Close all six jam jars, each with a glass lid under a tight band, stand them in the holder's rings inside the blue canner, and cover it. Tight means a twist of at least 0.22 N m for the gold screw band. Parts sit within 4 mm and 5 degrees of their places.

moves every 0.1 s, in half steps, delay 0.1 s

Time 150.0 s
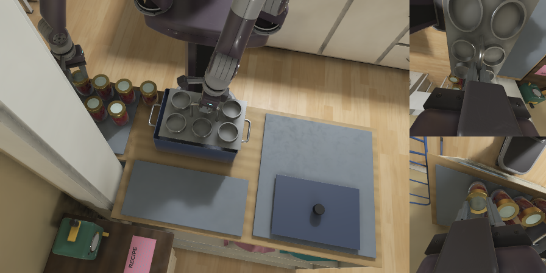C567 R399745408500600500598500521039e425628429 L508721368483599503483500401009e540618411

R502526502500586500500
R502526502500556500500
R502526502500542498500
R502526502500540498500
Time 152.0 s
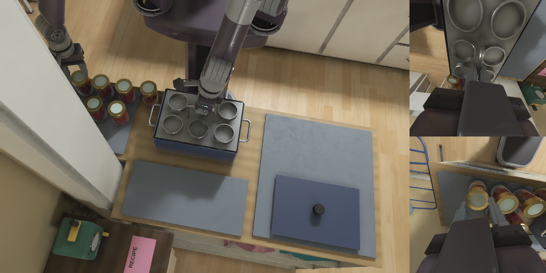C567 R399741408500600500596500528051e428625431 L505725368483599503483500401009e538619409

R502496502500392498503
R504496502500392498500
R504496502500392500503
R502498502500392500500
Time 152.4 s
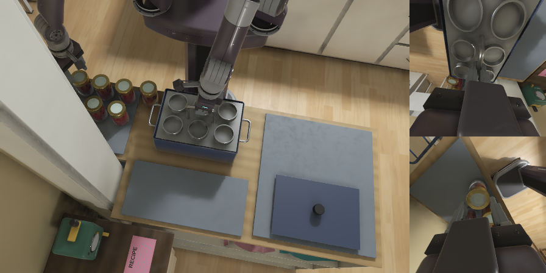C567 R399740407500600500545500589057e428625431 L505726368483599503483500401009e538620409

R502498502500390500503
R502498500500392500500
R502498500500390500503
R502498502500392500500
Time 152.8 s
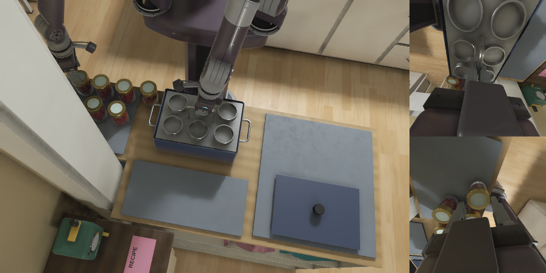C567 R399740407500600500465500594063e428625431 L505726368483599503483500401009e538620409

R504498502500392500503
R504498502500392500500
R502498502500392498503
R502498502500392500500
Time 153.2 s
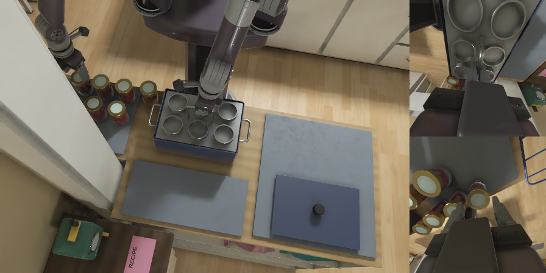C567 R399740407500600500408500538069e428625431 L505726368483599503483500401009e538620409

R502498500500392500503
R502498500500390500500
R502498502500400500500
R502498502500440500500
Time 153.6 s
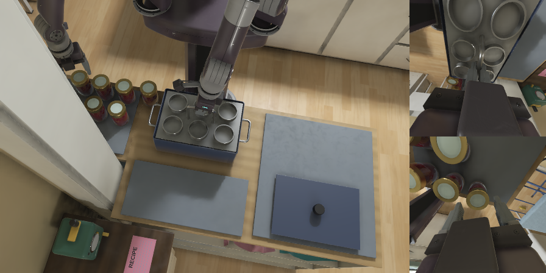C567 R399740407500600500409500459072e428625430 L505726368483599503483500401009e538620409

R502498502500478500500
hold
hold
R502506502 L502512502
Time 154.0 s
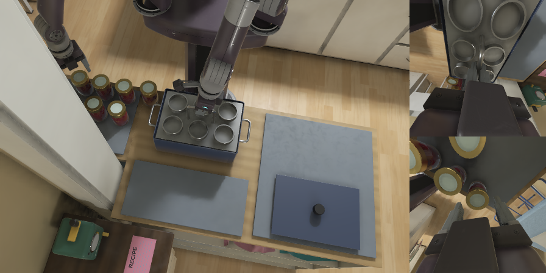C567 R399740407500600501418501443072e428625430 L505726368483599503483500401009e538620409

R502516504 L502530502
R501526506 L502550502
R501532506 L502566502
R502536504 L502566502
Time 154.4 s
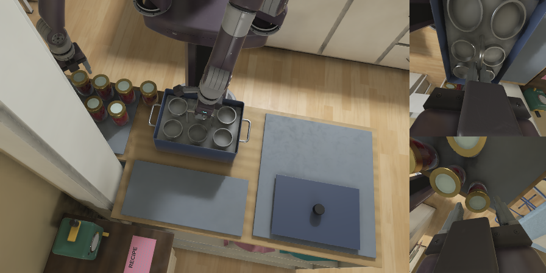C567 R399745408500600501418501443072e426627429 L505735368483599503483500401010e536624405

R504534502 L502560502
R504522502 L504546504
R502510502498500502478 L504536504
L504522502
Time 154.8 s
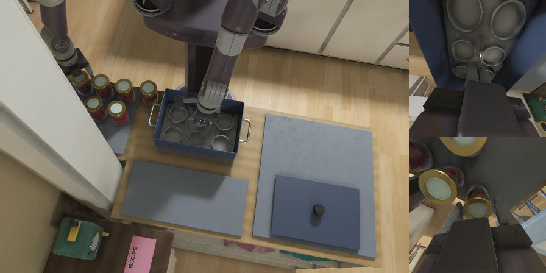C567 R399751408500600501418501443072e423632427 L504748368483599503483500401009e533632399

L504510502
L504502502
L502500502500500500521
hold
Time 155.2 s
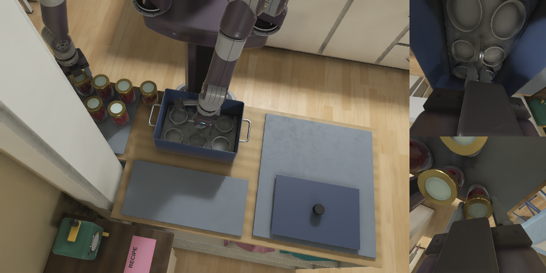C567 R399752408500600500418500443059e423632427 L504751368483599503483500401015e532635397

hold
hold
R502494502
R502478502
R502456502 L504496502
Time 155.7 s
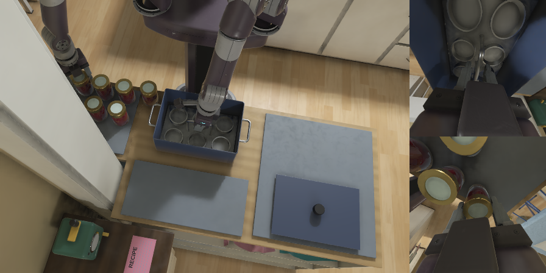C567 R399751408500600500418500443059e423632427 L504751368483599503483500401030e532635397

R502424500 L504480502
R504396500 L506462500
R502376500 L518438498500504500500
R500372502 L537426491500510498505
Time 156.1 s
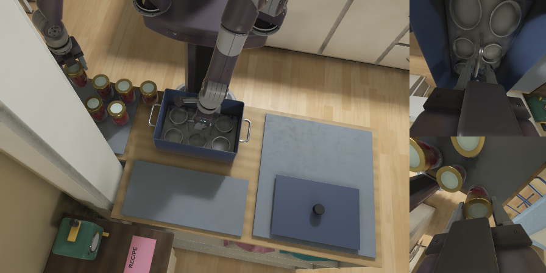C567 R399733408500600500418500443059e430622432 L505746368483599503483500402030e533632399

R500372500 L570446478499518492500
R504376494 L603474464497526488507
R529404470500506500500 L620496456497532486500
R557440443500512500500 L624508454497532486504
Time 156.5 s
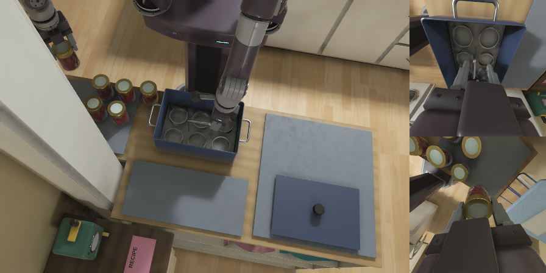C567 R400708407500600500417499444059e442611442 L522736362489599503468499405039e541625401

R575478422500516500500 L620512452495532486500
R585506415500518498500 L619512448493532487504
R588520413498518498500 L613514443493532487500
R590522411498518500500 L610514437491534485504
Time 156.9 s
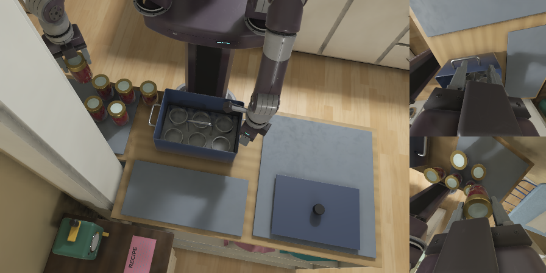C567 R416705390499600501411500455059e448610438 L547739350498600501446500416047e552628395

R593520417498518500500 L606514431489534485500
R599520424498518498500 L602512426489532487504
R606522433498520498500 L599512422489532489500
R611522443498520498500 L597512418489532489504
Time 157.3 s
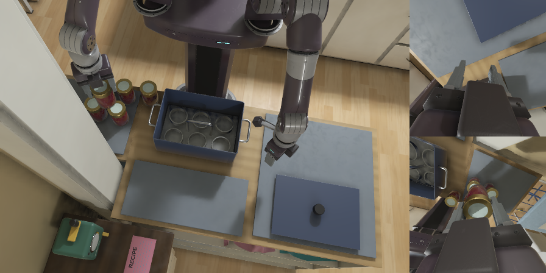C567 R436710372499600501405500467059e452614427 L569742334506600494427500431055e561634387

R614522453498520498500 L593512415489532489500
R618522462498520498500 L591512415487532491503
R621522468498520500500 L587512415487532491500
R623522474500520500500 L581510416487530493503
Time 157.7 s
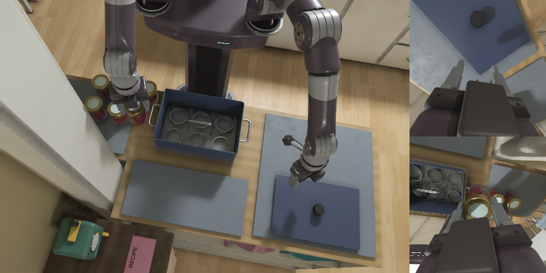C567 R460716361499600500402499482059e461618418 L588745315509598485413500451062e571645380

R624522480500520498500 L568510425489526493500
R626522484498520498500 L553508440488520495500
R621522490498518498500 L536504459490514497500
R621522494498518498500 L524500474494510498500
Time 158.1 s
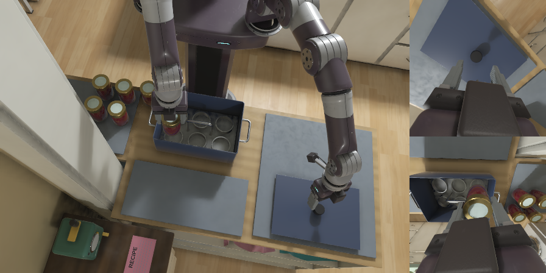C567 R487721356499600500400499497059e474623412 L602747300508597476406499467065e579659374

R623520498498518498500 L511498487496506498500
R618518500500518498500 L502498496
R600516502500516498500
R580514503498512498500
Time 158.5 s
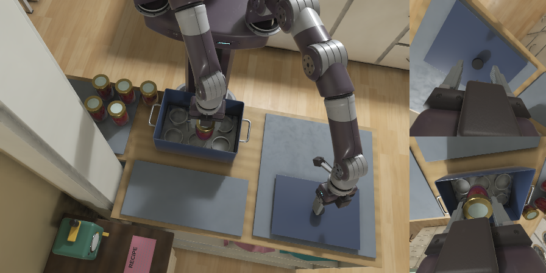C567 R512726355499600501401499511059e488630408 L604747297508596474405500470065e581663372

R560510503498508498500
R540504503498506498500
R520500504
hold
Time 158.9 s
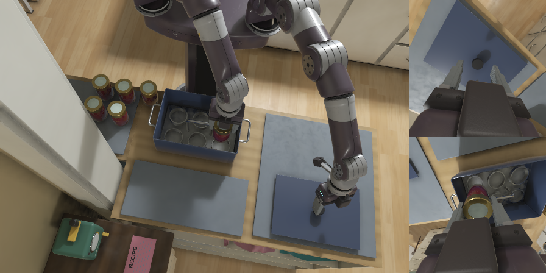C567 R524728354500600500401500517059e495635406 L604747297508596474405500470065e581663373

hold
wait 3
R496496504 L496496504
R494496503 L494496503
hold
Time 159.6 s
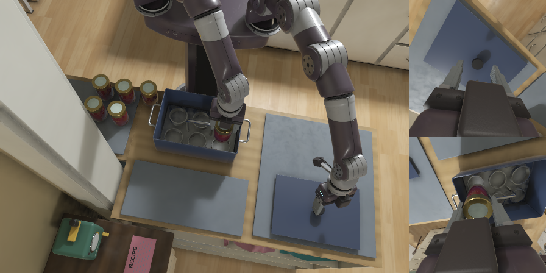C567 R524728355500600500401500517059e495635406 L604747297508596474405500470065e581663373

hold
hold
R502518500
R504540498
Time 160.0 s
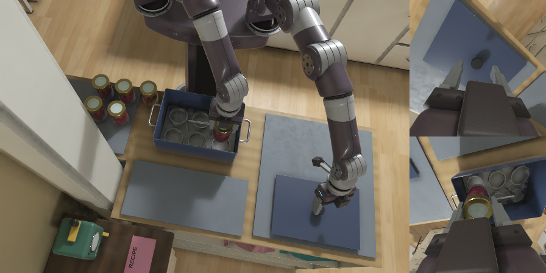C567 R524728355500600500401500517059e495635406 L603747297508596474405500470065e581663372

R504558496
R504566498
R502556500
R500540502
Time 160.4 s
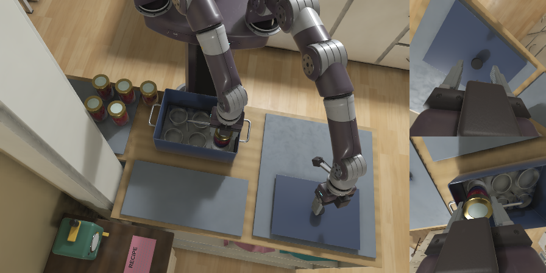C567 R525740353500600500401500517059e498643402 L603747296508596474405500470065e581663372

R498524504
R498516504
R498506504
hold
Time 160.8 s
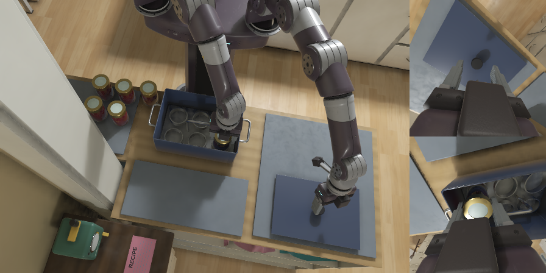C567 R525748353500600500401500517059e499648401 L603747297508596474405500470065e581663373

hold
hold
R498506502
R498516502
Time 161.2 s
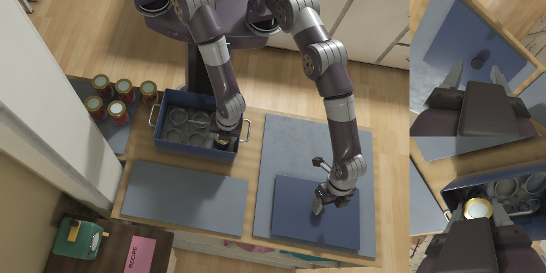C567 R525748353500600500401500517059e499648401 L603747297508596474405500470065e581663373

R498514504
R498506504
hold
R498502504500500500510
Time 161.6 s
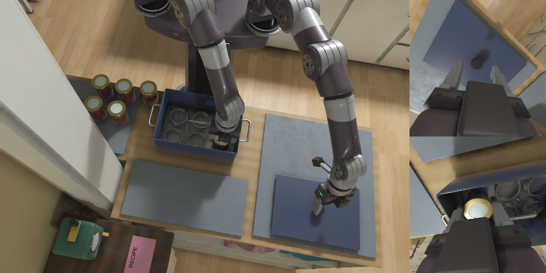C567 R525751353500600500401500517059e499650400 L603747297508596474405500470065e581663372

R498502502500500500509
hold
hold
R500494504
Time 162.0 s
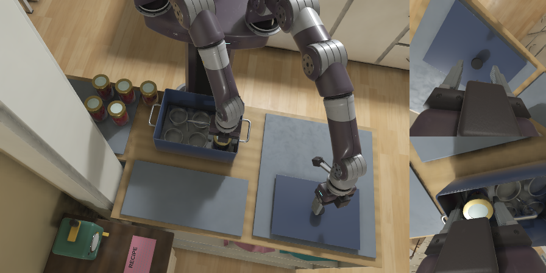C567 R525752353500600500401500517068e499650400 L603747297508596474405500470065e581663372

R500478504
R496456504
R488428505500502500500
R471414508500506500500
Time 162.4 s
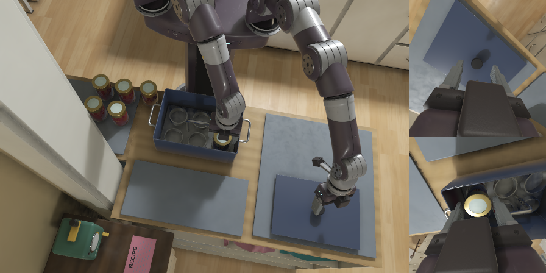C567 R525745353500600500401500517068e499647401 L603747297508596474405500470065e581663372

R430434518502512500500
R391466529502520500500
R372488538500524500500
R372494544500524502503
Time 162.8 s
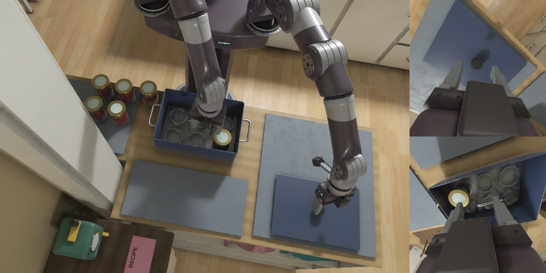C567 R508734358501600499404501528068e489634406 L603747297508596474405500470065e581663372

R377496556502522502500
R384498569502524502500
R393498583502524502500
R404498594502524502500
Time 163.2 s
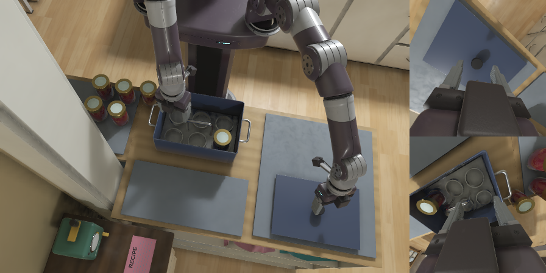C567 R483734370501600499410501544071e475625413 L603747297508596474405500470065e581663372

R413502605502524502500
R425508606502522502500
R436520595502518502500
R450530574502514502500
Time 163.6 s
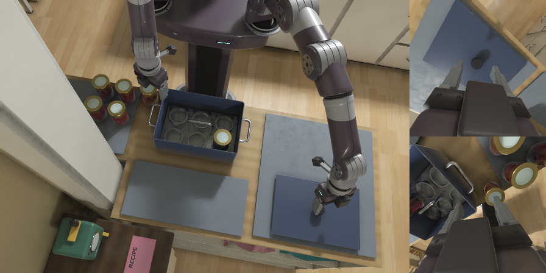C567 R466736392501600499419501558071e466618424 L603747297508596474405500470065e581663372

R470534544502510502500
R486530521
R493518507
hold
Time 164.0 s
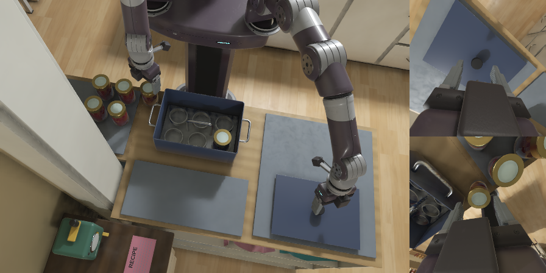C567 R461742400500600500422500563071e462620424 L603747297508596474405500470065e581663372

R498498504
hold
R498502504
R498524506
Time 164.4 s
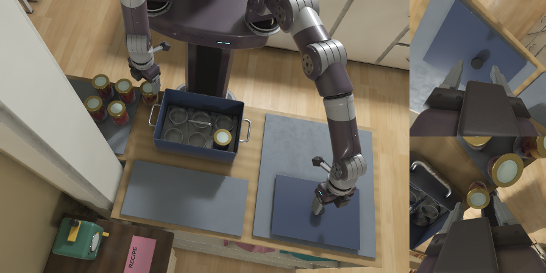C567 R461742400500600500422500563071e462620424 L603747297508596474405500470065e581663372

R495544508
R496546506
R498538504
R500524504
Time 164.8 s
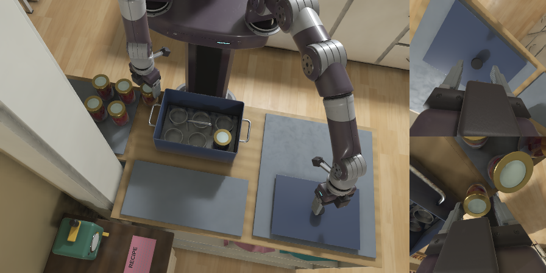C567 R460751400500600501422499563071e462626418 L603747296508596474405500470065e581663372

R500510504498500500479
R498502502
hold
hold
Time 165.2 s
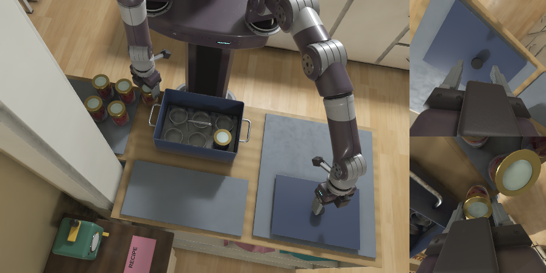C567 R460754400500600500422500563059e461629415 L603747297508596474405500470065e581663372

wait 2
R498496502
R498482502
R500460502
R500430500
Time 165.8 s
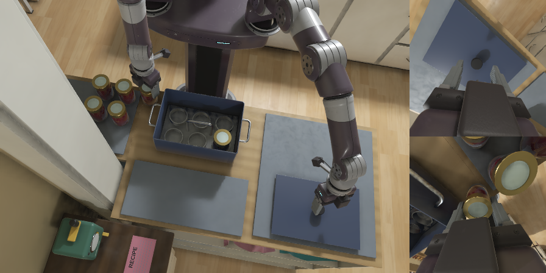C567 R460751400500600500422500563059e461628416 L603747296508596474405500470065e581663372

R500404494500498500500
R505390482500496500500
R511390469500492500500
R521406442500486500500
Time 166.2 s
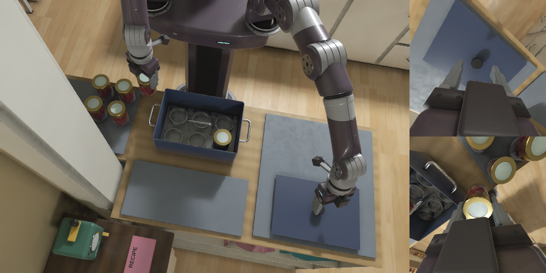C567 R461731398500600500421500561059e463615431 L603747297508596474405500470065e581663372

R531436416500482500500
R545468399500476498500
R559492399498472498500
R576504410498472500500
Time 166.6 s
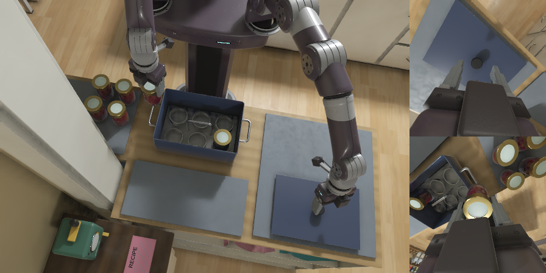C567 R469719380500600501413499548059e466613430 L603747297508596474405500470065e581663372

R591504425498472500500
R599504440498472498500
R602504450498474498500
R590504461498478498500
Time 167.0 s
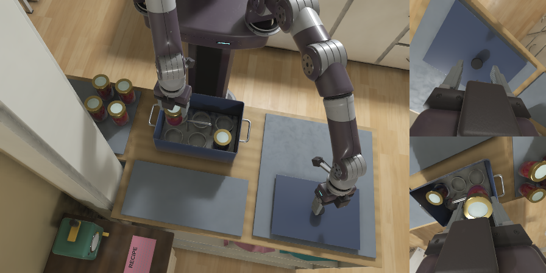C567 R488721364499600501404499530059e474620417 L603747297508596474405500470065e581663373

R575502470496482498500
R554500482498488498500
R533498491498492498500
R516498497
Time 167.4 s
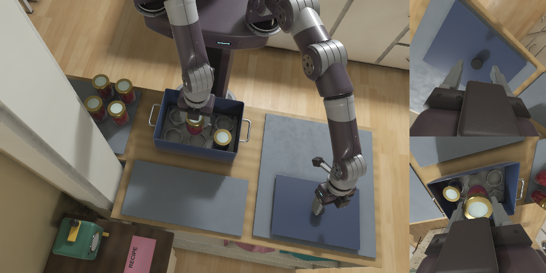C567 R503722357499600501402499518059e483625411 L604747296508596474405500470065e581663373

hold
hold
hold
R498512502
R498532504
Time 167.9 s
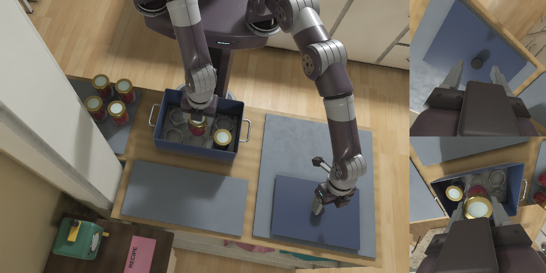C567 R504722357500600500402500517059e484626411 L603747297508596474405500470065e581663372

R498556504
R500570504
R500572504
R500560504
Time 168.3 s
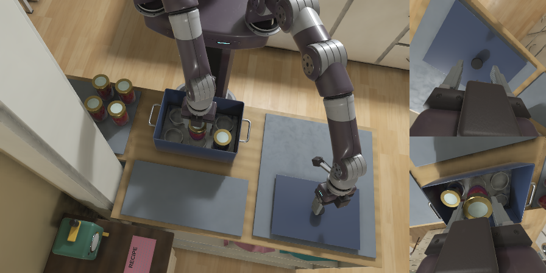C567 R504734357500600500402500517059e486632406 L603747297508596474405500470065e581663372

R498546504
R498534504
R498524504
R498516504
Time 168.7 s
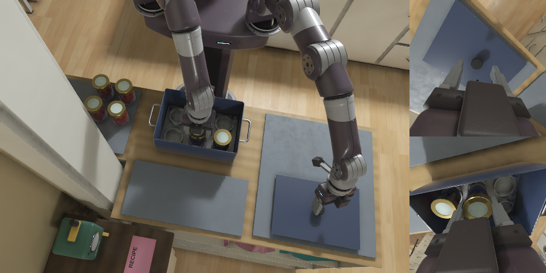C567 R504745357500600500402500517059e487639402 L603747297508596474405500470065e581663373

hold
R498498502
hold
hold
R500506504
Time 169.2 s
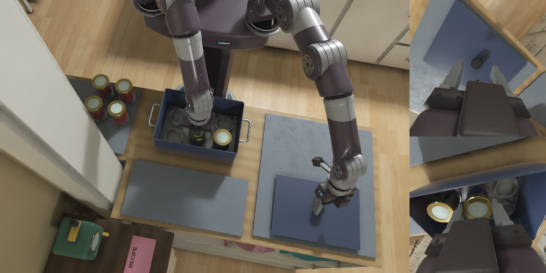C567 R504748357500600500402500517059e488641401 L603747297508596474405500470065e581663373

R500516504
R498514502
R498506502
R498502504
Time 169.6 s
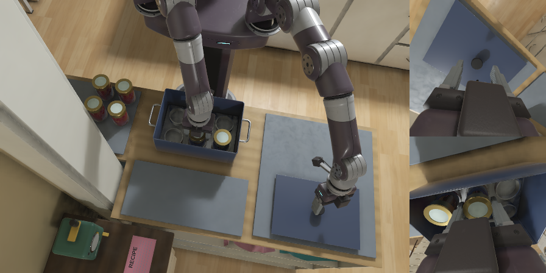C567 R504751357500600500402500517059e488642400 L603747297508596474405500470065e581663373

R498504504500500500510
R498502504502500500509
hold
hold
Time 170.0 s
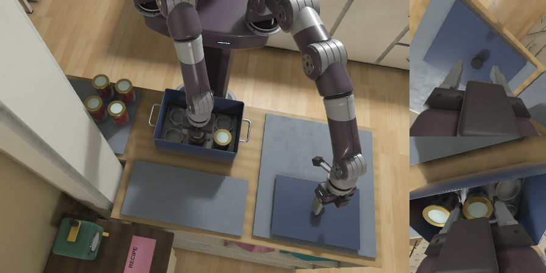C567 R504752357500600500402500517068e488643400 L603747297508596474405500470065e581663372

R498496504
R498482504
R498462502
R496434500
